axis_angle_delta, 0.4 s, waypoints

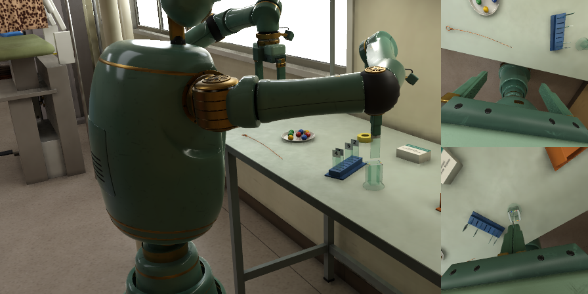R 541 -211 161, 0 0 -100, -38 -92 0, 0. L 403 85 255, 0 0 -100, 0 -100 0, 110. Camera -319 -1151 577, 38 86 -33, 90 -43 -7

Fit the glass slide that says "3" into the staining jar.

right position: -0.1 0.1 -0.6; rotation: 0.00 0.11 0.99 0.5; gripper: 0.0
left position: 0.0 0.0 0.0
